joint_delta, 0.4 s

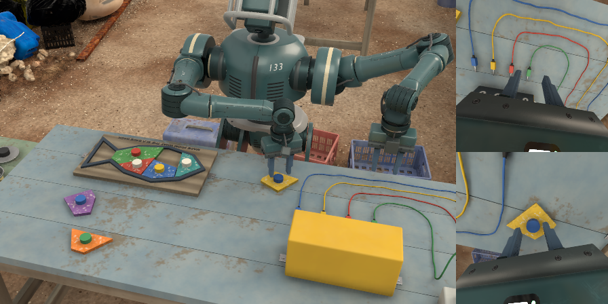R joints 95 -6 -92 95 -85 87 71, 318 124 48, 0 1 -100, 50 -87 -1, 44. L joints -9 117 15 106 -63 87 -159, 379 410 166, 0 0 -100, 0 100 0, 44. Torso joints 286. Base. Camera 1480 287 980, -77 -22 -59, -27 96 -1

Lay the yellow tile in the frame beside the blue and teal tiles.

R489506487507487489500500
